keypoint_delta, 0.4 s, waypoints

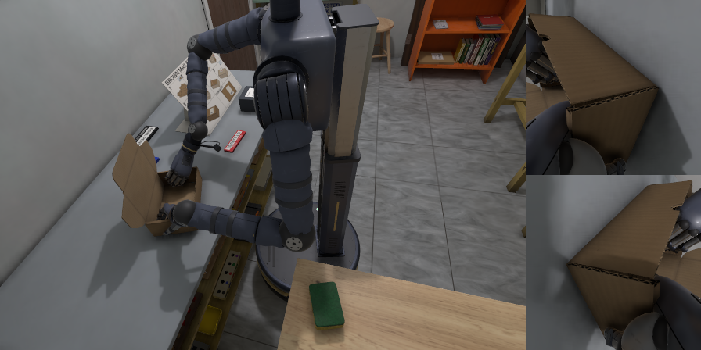R -440 797 751, -71 70 10, 3 17 -98, 4, tips 13 45 122, 21 65 124, 4 64 123, -12 64 121, -27 67 109. L -420 797 514, -69 69 -22, 9 -23 -97, 10, tips 14 -36 123, 20 -62 124, 4 -60 124, -12 -57 120, -27 -62 109. Base. Camera 1583, -9 73 68, 99 12 0

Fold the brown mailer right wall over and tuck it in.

R497530493497492509497494519t506523488i500494498m501497499r499501500l500501500 L497502500502496478498506523t502515502i501492501m500490501r500488501l500490500 B500500500
